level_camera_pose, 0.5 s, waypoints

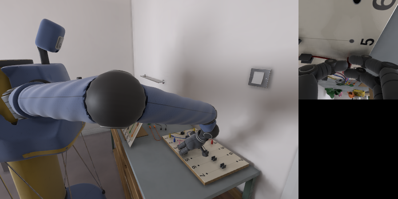R 209 530 705, -22 81 55, -92 1 -38, 0, tips 0 -12 158, 15 10 159, -15 1 155. Base. Camera 566, 0 29 96, 100 1 0
R552632426478581555408501462000t500500500i500500500m500500500 B500500500

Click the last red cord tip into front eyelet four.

R552633426477580555407500462016t500491500i500511501m500519506 B500501500
